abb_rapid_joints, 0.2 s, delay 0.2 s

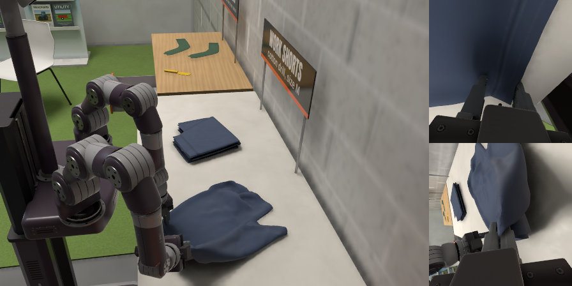R joints 49 37 24 114 -112 -57 75, 353 -262 940, 41 71 -57, 3 -63 -77, 7. L joints -45 38 33 106 -4 3 -18, 278 -29 815, 0 1 -100, -92 -39 0, 43. Torso joints 740. Base. Camera 289 -1103 1857, 14 83 -54, 99 -16 2
T_ROB_R: MoveAbsJ [49.0,36.9,24.5,114.3,-111.8,-56.8,74.9], vmax, fine, tool0;
T_ROB_R: g_MoveTo 7.0;
T_ROB_L: MoveAbsJ [-45.1,38.0,33.0,105.9,-3.6,3.4,-18.5], vmax, fine, tool0;
T_ROB_L: g_MoveTo 43.3;
Set_torso [739.8];
Set_base [0.0,0.0,0.0];

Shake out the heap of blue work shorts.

T_ROB_R: MoveAbsJ [49.0,36.8,24.5,114.4,-111.8,-56.8,74.9], vmax, fine, tool0;
T_ROB_R: g_MoveTo 2.3;
T_ROB_L: MoveAbsJ [-45.2,38.0,33.3,105.8,-4.0,3.4,-17.4], vmax, fine, tool0;
T_ROB_L: g_MoveTo 36.3;
